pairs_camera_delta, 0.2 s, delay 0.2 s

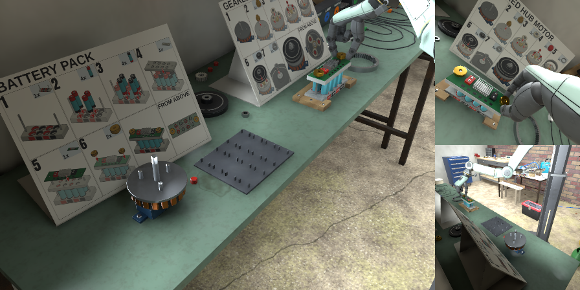R 366 -271 1264, 1 80 60, -77 -37 52, 10, tips 17 37 148, 22 77 150, 8 54 84, -14 50 75. Base. Camera 642, -1 -80 -60

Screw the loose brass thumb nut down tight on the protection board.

position x=-1 y=+0 z=-1 grip=+6 thumb thumb_x=-3 thumb_y=-4 thumb_z=+0 index index_x=+4 index_y=+5 index_z=+0 middle middle_x=+0 middle_y=+0 middle_z=-1 ring ring_x=+0 ring_y=+0 ring_z=+0 | base forward=+0 left=+0 turn_left=+0.0
